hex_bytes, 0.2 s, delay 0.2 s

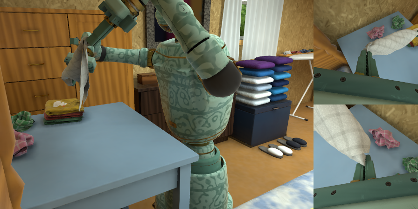R -330 181 880, -23 69 -69, -97 -20 13, 2. L -164 19 620, -74 67 1, 18 18 97, 2. Base. Camera 1204, 0 30 95, 100 1 0

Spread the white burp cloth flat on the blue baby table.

7E184377083A74F6F3FAF77182989C7A1758942FFF800800800
